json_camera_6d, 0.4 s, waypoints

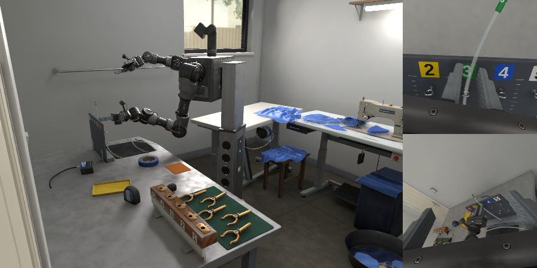R -562 -463 1983, -40 41 -82, -71 42 56, 110. L -589 -87 1668, -84 17 -52, -54 -7 84, 22. Base. Camera 641, 0 -95 -30
{"right": {"position": [-0.562, -0.463, 1.983], "rotation": [-0.576, -0.808, -0.124, -0.715, 0.425, 0.555], "gripper": 0.110}, "left": {"position": [-0.589, -0.087, 1.668], "rotation": [-0.104, -0.983, -0.153, -0.540, -0.073, 0.839], "gripper": 0.022}, "base": [0.000, 0.000, 0.000]}

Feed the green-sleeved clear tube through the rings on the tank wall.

{"right": {"position": [-0.561, -0.463, 1.983], "rotation": [-0.576, -0.808, -0.124, -0.715, 0.425, 0.555], "gripper": 0.110}, "left": {"position": [-0.575, -0.089, 1.678], "rotation": [-0.104, -0.983, -0.154, -0.539, -0.074, 0.839], "gripper": 0.030}, "base": [0.000, 0.000, 0.000]}
